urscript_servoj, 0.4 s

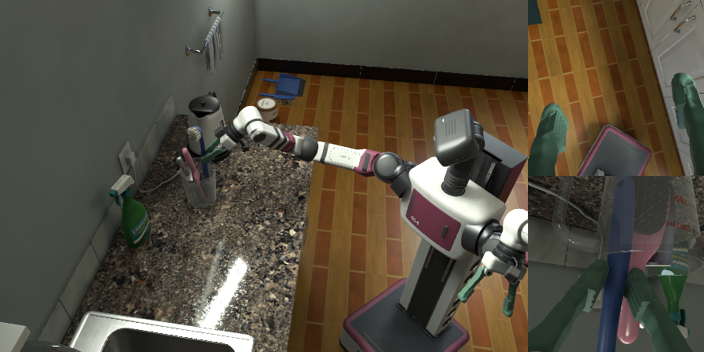R joints 49 72 71 49 -81 24, 547 -622 170, 70 -31 -64, 50 85 13, 17. L joints 40 135 124 -60 80 84, 296 295 220, 53 20 -83, 67 -70 26, 100. Torso joints 636. Camera 1074 493 1243, -41 -59 -69, -82 58 -1
servoj([0.8488, 1.2489, 1.2476, 0.8496, -1.4179, 0.4249]) # right
rq_move(212) # right
servoj([0.6989, 2.3536, 2.1709, -1.0410, 1.4011, 1.4587]) # left
rq_move(0) # left
set_torso([0.636])

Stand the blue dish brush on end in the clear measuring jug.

servoj([0.8506, 1.2446, 1.2450, 0.8413, -1.4194, 0.4284]) # right
rq_move(147) # right
